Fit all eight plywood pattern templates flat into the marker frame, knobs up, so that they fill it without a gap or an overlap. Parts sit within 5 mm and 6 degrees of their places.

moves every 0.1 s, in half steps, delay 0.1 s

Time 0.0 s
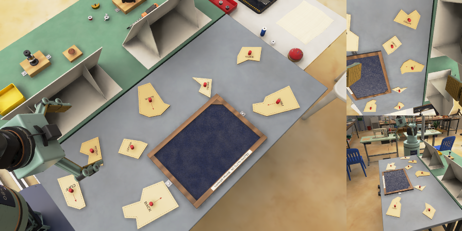C565 R433698326525586544448474582176e326544284

hold
B500498502
B500492509
B500484518
B500476527
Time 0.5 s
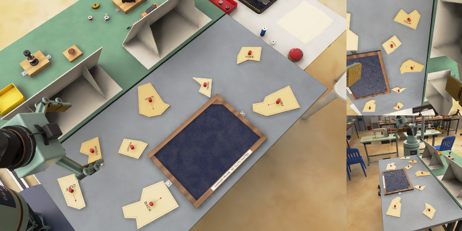C565 R434698327525586544447474581176e327544284

B499468535
B498461543
B497453551
B495447557
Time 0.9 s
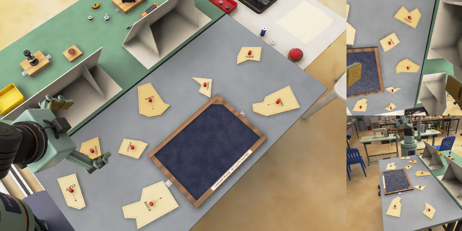C565 R437698331520587546439474575176e334544277

B492442563
B488437568
B484433571
B480431574
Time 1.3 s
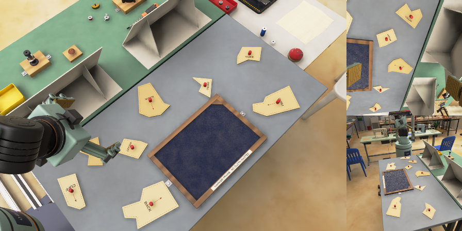C565 R440698335511587548426475562176e349544264

B476431575
B472433576
B469435575
B467438573
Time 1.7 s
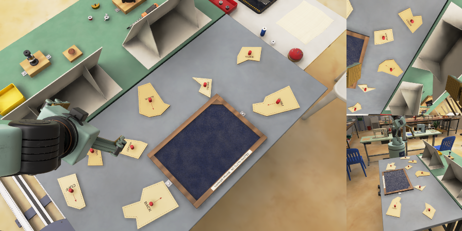C565 R439698335500587549414475545176e366544247

B465443570
B464449566
B465455561
B467461555
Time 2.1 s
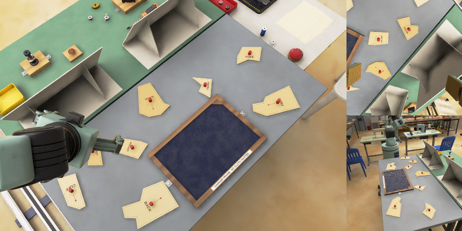C565 R435698331490587548407475527176e381544230

B470468548
B474475541
B479480533
B485486524
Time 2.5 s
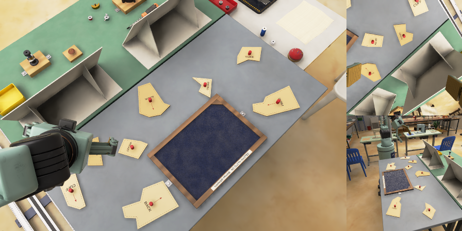C565 R429698326484587547404474514176e391544218

B490492516
B495497507
hold
hold
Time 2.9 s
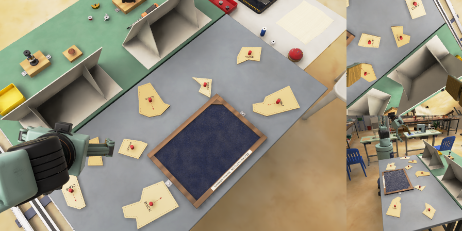C565 R427698324481586547404474510176e394544214

hold
hold
R500502506501496496500
R499504513502492491497
R499510523505486483500
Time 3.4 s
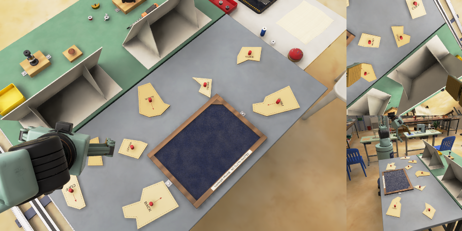C565 R427698325482586547404475509176e394544215

R499514531507480474487
R498522541509472465500
R497528548510466458484
R496534550507462453500
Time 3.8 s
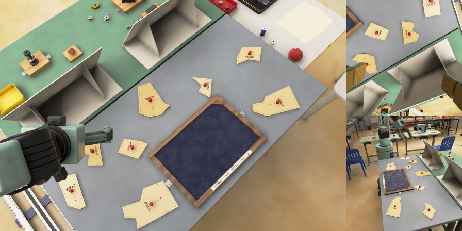C565 R427701331490587548401492494163e394544218

R493536544505462451477
R491540540503460452500
R491542532498462453472
R490534523496470462500
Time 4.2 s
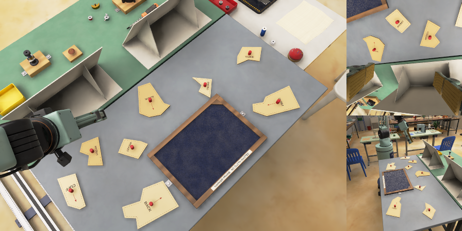C565 R426709340505587550409525466131e394546228

R492524515498478472500
R494518510497482476500
R494518510496484478500
R492528509491478474481
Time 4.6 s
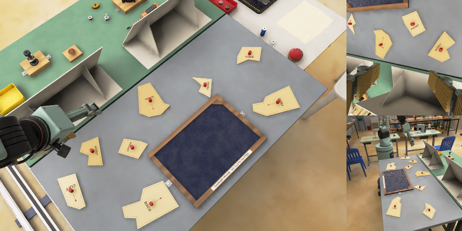C565 R424716344516586549425543449111e393547236

R489542509488470465500
R485554511484464457472
R483556507481462454500
R482558500479462455476
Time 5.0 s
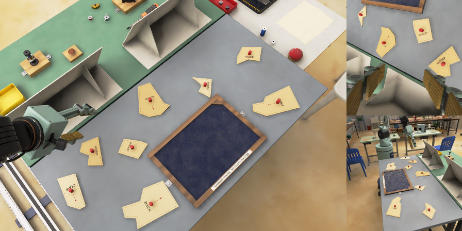C565 R422724346527584547450554432083e390551248

R483560495476464455500
R483560493475464456482
R482562490472464456500
R482562484470464458492
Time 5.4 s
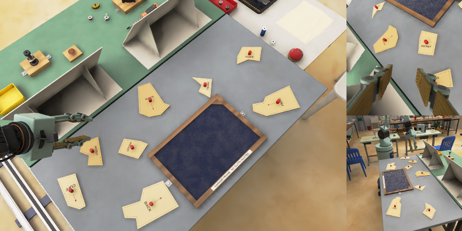C565 R419736346541581542489551414050e383558267

R480562483470466458500
R480560480469466459500
R480560480469466459500
R483554480471470464500
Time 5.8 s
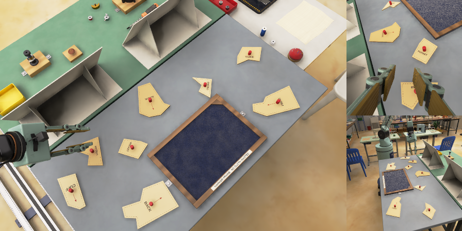C565 R415749342554575538525529408042e372570287

R486546482475476470500
R489532485482484479500
R492522491488490487500
R495512496492494493500
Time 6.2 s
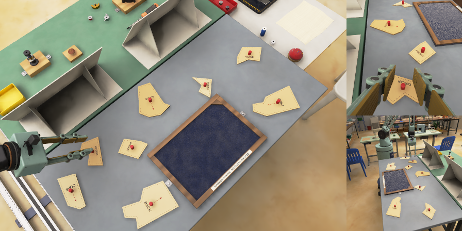C565 R412758338563568537546505412042e360582302

R500504497497498497500
hold
hold
hold
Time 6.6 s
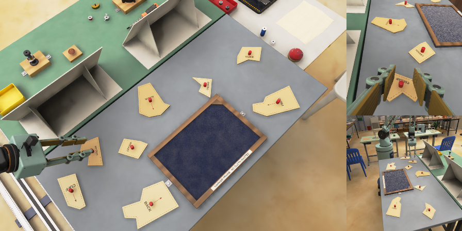C565 R411760338565567536549500413042e358585304

R505514504
R506528508
R509542511
R506542508
R506542505500500500500
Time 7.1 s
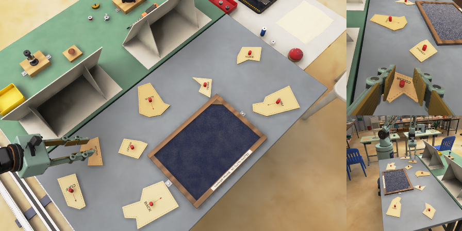C565 R413765339565567536548500413042e358590309

R503536503500500500490
R500526500
R500516500
R500508500
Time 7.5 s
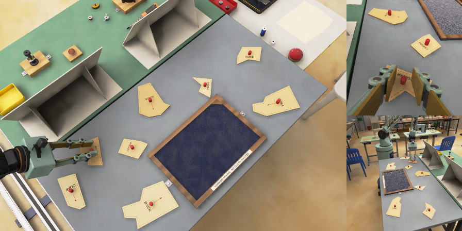C565 R413772340565567536548500412032e357598317

hold
hold
R500498500500500500467
hold
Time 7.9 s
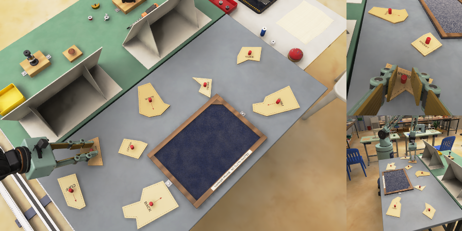C565 R413773340565567536548500412032e357599318

R500500500
hold
hold
hold
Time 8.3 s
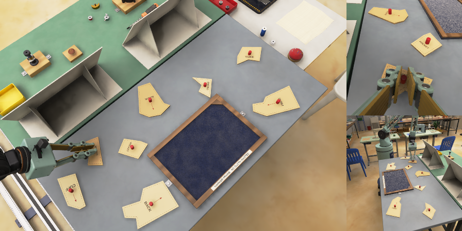C565 R413773340565567536548500412012e357599318

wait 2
R504492498
R514480499500504500500
R537464500500508500500
R564456500500514500500
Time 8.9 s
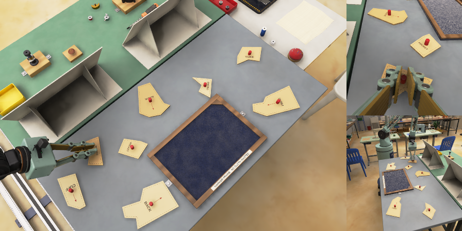C565 R415771340565567535548500412012e358597316

R596452499500522500500
R616450501500526500500
R629460502501528498500
R632472501500530497500
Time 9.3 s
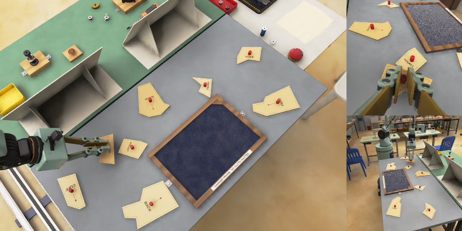C565 R433762340569568525535500406012e375587308

R633486500501530496500
R633496500501530496500
R632500499501528496500
R633502500501528496500
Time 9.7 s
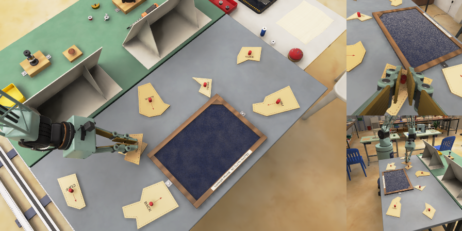C565 R460758340572569510514500401012e396585306

R630500500501528496500
R631500503501528496500
R632500501501528496500
R633500500501528496500
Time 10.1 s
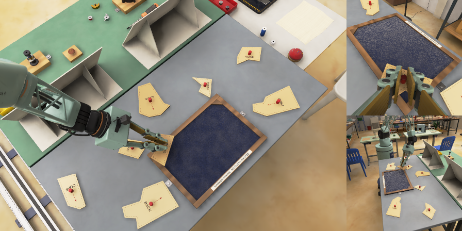C565 R488758340573568494493499400012e415589306

R632500499501528496500
R633502500501528496500
R633510503501526496500
R632516501501526496500
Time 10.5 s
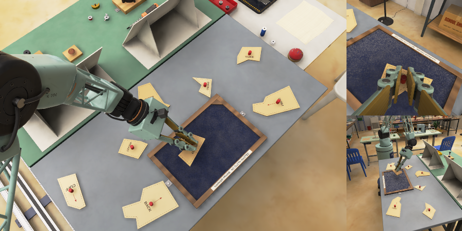C565 R516758340569569478471499404012e433596307

R629526502502526494500
R625532500501524493500
R606534500501518493500
R581534502500514494500
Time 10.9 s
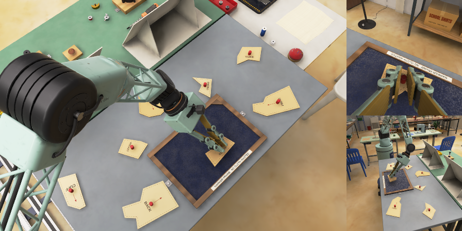C565 R543762340563569464452499413012e452610309

R547526501
R523520501501502496500
R506510500
R499506502
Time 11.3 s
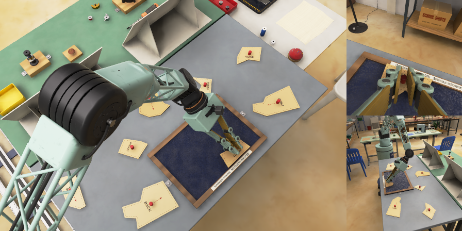C565 R555768340561568459445499417012e460620312

hold
hold
R497504503
R496506505
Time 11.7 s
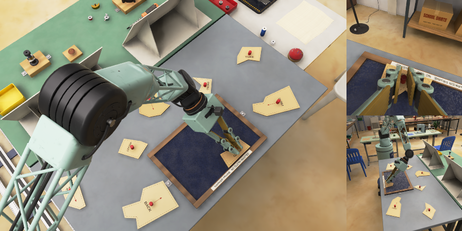C565 R555768340562567460445500416012e460620312

R496510505
R499512502
R500510497500498500500
R501506493
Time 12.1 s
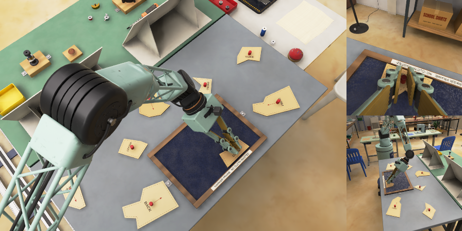C565 R554770341562567459445500417012e460622313

R501502493
R501502496
hold
hold
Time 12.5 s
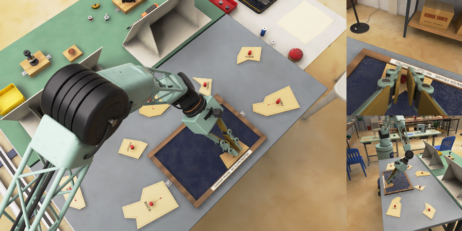C565 R555771339562567460446500416012e461622312

R501502498500500500517
hold
hold
R500500500
hold
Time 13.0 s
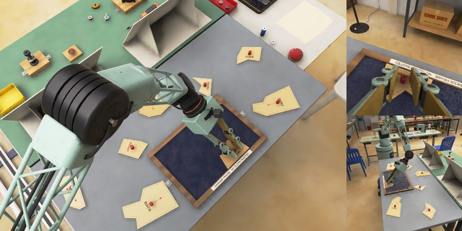C565 R555771339562567460446500416029e461622313

hold
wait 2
R502490501
R503480503498496499503
R508466509498486499500
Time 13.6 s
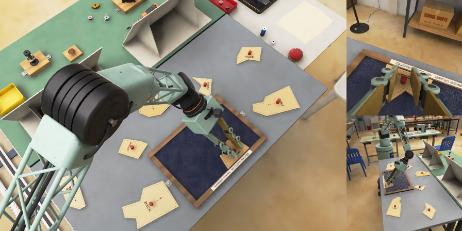C565 R555770339562567460446500416029e461622312

R517458517500474497509
R529452525498462496500
R535454530497454495503
R538468536500448494500
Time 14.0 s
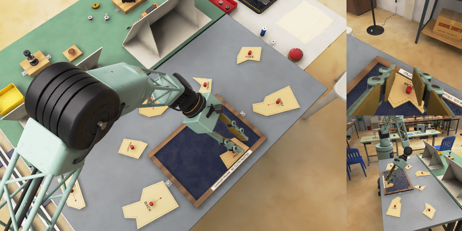C565 R559761343571565473465499406042e459614308

R538480539501446493500
R538490539502448494500
R534498538501450496500
R533498535503452497500
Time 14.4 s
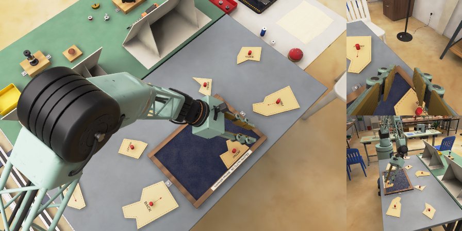C565 R567757351579562499500499400042e460607301

R533500535503456497500
R533500532504458498500
R532500533504458498500
R533500532504458498500
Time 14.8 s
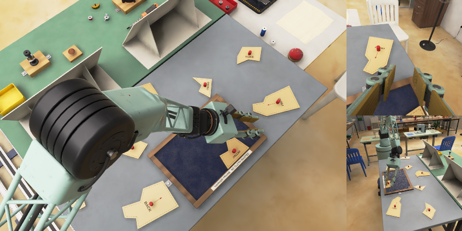C565 R574758358577560522529498404042e467606294

R532500533504460498500
R532500531504462501500
R530498529504464501500
R530500529504464501500
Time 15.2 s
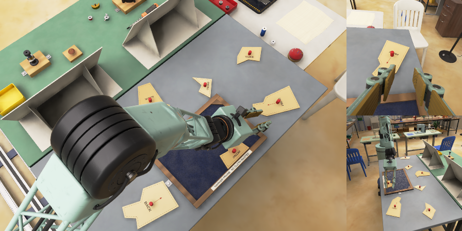C565 R581757365569560541553498415042e475607287

R529502531504466501500
R529502528504468501500
R529500528503470500500
R530498526502470501500
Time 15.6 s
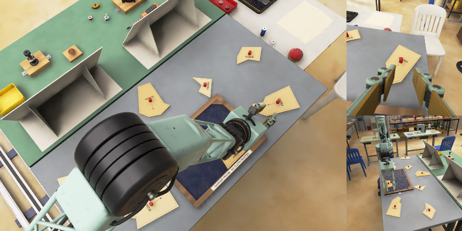C565 R586758371558559556570499428042e484610281

R527500527503472503500
R527500527503474503500
R527502527502474501500
R529500528502474501500
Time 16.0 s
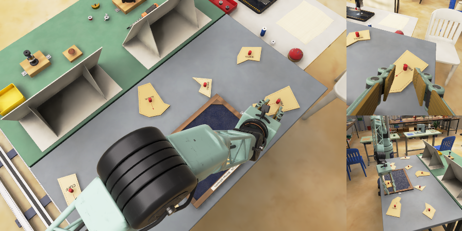C565 R592757376547560565581499442042e491615277

R530502526502474501500
R532504531502474501500
R532506533502474501500
R535512533500476503500
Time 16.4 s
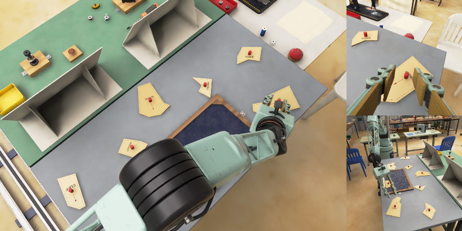C565 R598758382534561571590499457042e498622275

R532518531499478502500
R527520527500482500500
R520518517502488501500
R512512511502494501500
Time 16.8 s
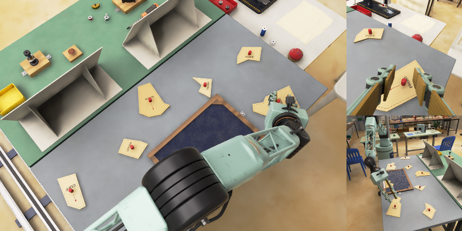C565 R604761388523563574596500471042e506634276

R506504505
hold
R502502501501500498500
hold
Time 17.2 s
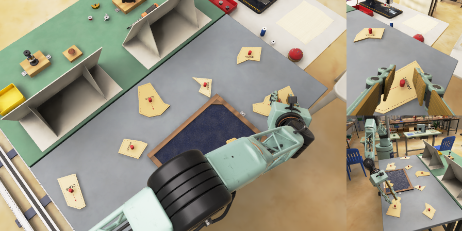C565 R606762389521563575596500473042e508638276

R500504503
R500516506
R502534513
R504546514
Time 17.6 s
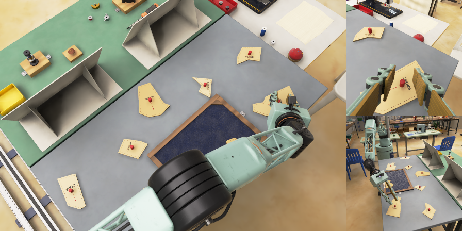C565 R606765390521563575596500473042e508639276

R504540511501500498490
R502528504
R502520501
R500510500
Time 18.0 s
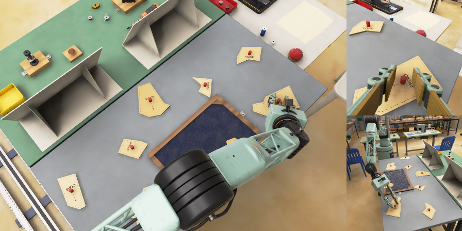C565 R606773392521563575596500473033e510646278

hold
hold
R500498500500500500468
hold
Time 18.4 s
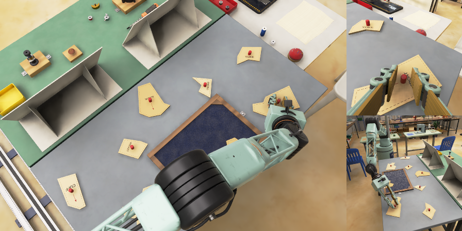C565 R606773392521563575596500473029e510647279

hold
hold
hold
hold
R497492497
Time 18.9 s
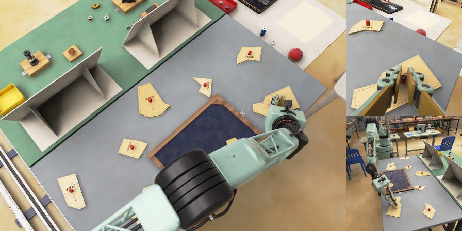C565 R606773392521563575596500473012e510647279

R492480493500502500500
R478464483500506500500
R460454470500508500500
R439450452499512502500
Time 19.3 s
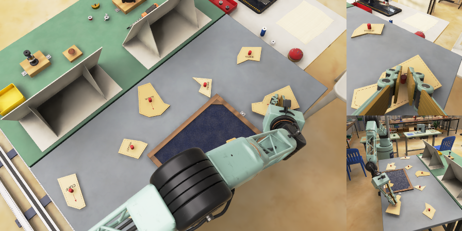C565 R603768389524562575595500470012e508642278

R422454440497514503500
R415466436497516503500
R414480438496516502500
R414490440496516505500
